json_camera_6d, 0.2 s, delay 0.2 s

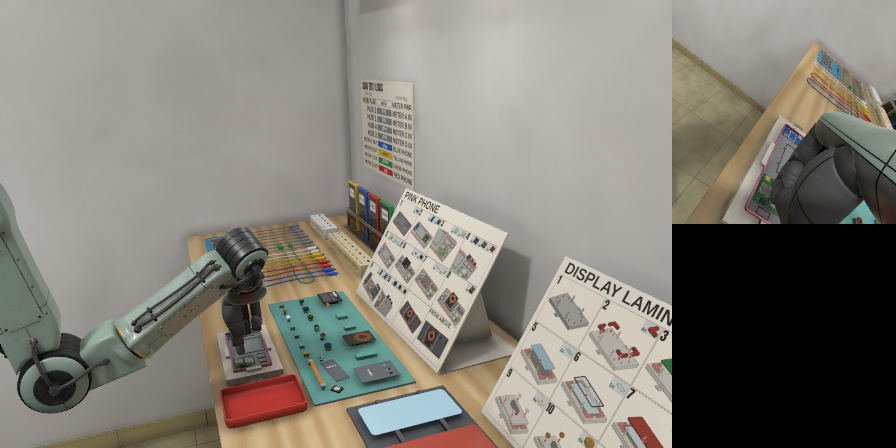R -189 248 1108, 9 97 24, -26 -21 94, 0, tips 31 54 100, 23 60 150, 8 53 91, -13 48 86. Camera 603, -5 -95 -29
{"arm": {"position": [-0.189, 0.248, 1.108], "rotation": [-0.961, 0.152, -0.230, -0.259, -0.212, 0.942], "gripper": 0.000, "thumb": [0.031, 0.054, 0.100], "index": [0.023, 0.060, 0.150], "middle": [0.008, 0.053, 0.091], "ring": [-0.013, 0.048, 0.086]}}

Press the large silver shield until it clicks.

{"arm": {"position": [-0.178, 0.244, 1.116], "rotation": [-0.987, 0.112, -0.115, -0.140, -0.254, 0.957], "gripper": 0.000, "thumb": [0.028, 0.053, 0.097], "index": [0.023, 0.059, 0.149], "middle": [0.008, 0.053, 0.089], "ring": [-0.013, 0.048, 0.080]}}
